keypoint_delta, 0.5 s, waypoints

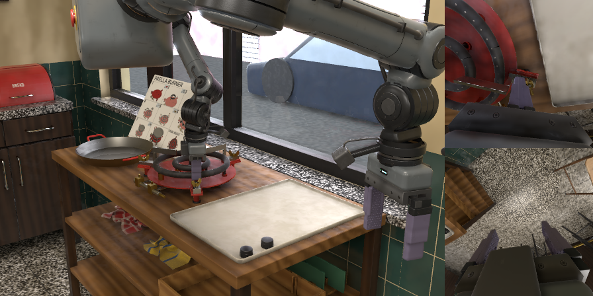R 259 367 717, 0 100 0, 30 0 -95, 94. L -84 550 1480, -2 99 14, 14 14 -98, 0. Base. Camera 1484, 0 30 95, 100 1 0

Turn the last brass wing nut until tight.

R501499500 L524500467500500499500500499 B500500500
